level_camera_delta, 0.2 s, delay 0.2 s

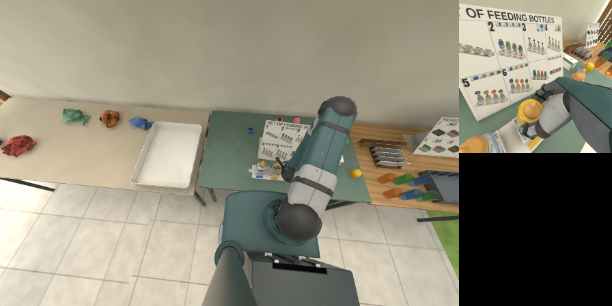R 320 904 384, -33 88 34, 89 18 42, 53, tips 15 13 125, 23 81 126, 7 82 126. Base. Camera 1037, 0 88 47, 100 0 0

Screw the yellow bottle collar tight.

R498498504465420466506t499497500i500503500m500502500 B500500500
